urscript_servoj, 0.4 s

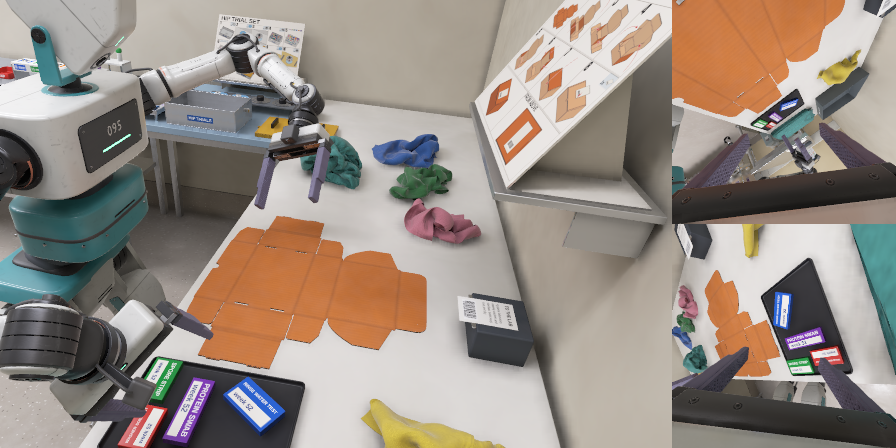R joints 47 73 -27 82 -69 99 -139, 448 -404 148, 11 59 -80, -49 -67 -56, 128. L joints 115 36 -116 89 -19 46 -97, 515 -6 231, 2 -83 -56, 88 -25 40, 128. Torso joints 314. Base. Camera 717 -814 695, -10 84 -53, 98 16 8
servoj([0.8128, 1.2766, -0.4656, 1.4329, -1.1967, 1.7291, -2.4330]) # right
rq_move(0) # right
servoj([2.0023, 0.6301, -2.0234, 1.5462, -0.3248, 0.7995, -1.6912]) # left
rq_move(0) # left
set_torso([0.314])
set_base([0.000, 0.000, 0.0000])

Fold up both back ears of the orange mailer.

servoj([0.8302, 1.2575, -0.4869, 1.4326, -1.2057, 1.7258, -2.4314]) # right
servoj([2.0023, 0.6304, -2.0230, 1.5462, -0.3244, 0.7999, -1.6921]) # left
set_base([0.000, 0.000, 0.0002])
